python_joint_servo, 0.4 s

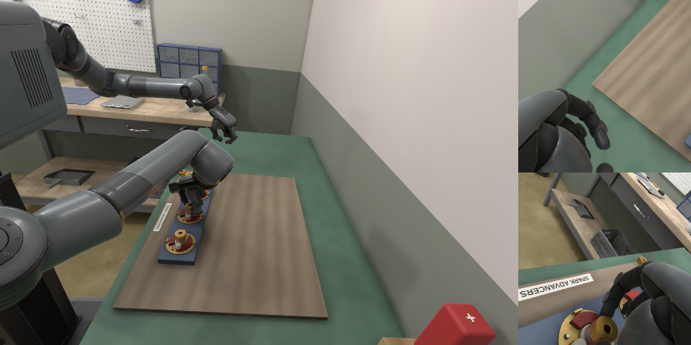R joints 48 33 -60 100 89 -71 -57, 436 47 54, -2 1 -100, -51 86 2, 11, tips 17 27 108, 25 64 109, 6 45 64, -14 43 57. L joints -11 58 2 119 56 -60 4, 499 387 109, 0 0 -100, -96 29 0, 5, tips 17 -31 107, 25 -62 109, 6 -43 74, -13 -40 67. Torso joints 744. Base. Camera 558 -513 512, 9 86 -51, 99 -4 10
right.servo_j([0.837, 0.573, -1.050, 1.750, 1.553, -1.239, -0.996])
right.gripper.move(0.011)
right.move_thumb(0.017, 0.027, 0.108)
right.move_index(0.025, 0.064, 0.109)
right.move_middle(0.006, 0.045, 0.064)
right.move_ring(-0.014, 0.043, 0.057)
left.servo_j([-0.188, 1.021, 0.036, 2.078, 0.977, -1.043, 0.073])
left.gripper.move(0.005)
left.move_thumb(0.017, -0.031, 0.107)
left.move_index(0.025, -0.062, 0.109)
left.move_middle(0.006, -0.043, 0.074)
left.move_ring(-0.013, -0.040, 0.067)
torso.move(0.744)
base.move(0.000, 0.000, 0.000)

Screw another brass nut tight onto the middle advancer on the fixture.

right.servo_j([0.564, 0.680, -1.059, 2.063, 0.793, -0.985, 0.041])
right.gripper.move(0.000)
right.move_thumb(0.019, 0.033, 0.106)
right.move_index(0.025, 0.057, 0.106)
right.move_ring(-0.013, 0.043, 0.056)
left.servo_j([-0.188, 1.022, 0.037, 2.080, 0.978, -1.045, 0.075])
left.move_thumb(0.017, -0.031, 0.108)
left.move_index(0.025, -0.061, 0.109)
left.move_middle(0.006, -0.043, 0.075)
torso.move(0.743)
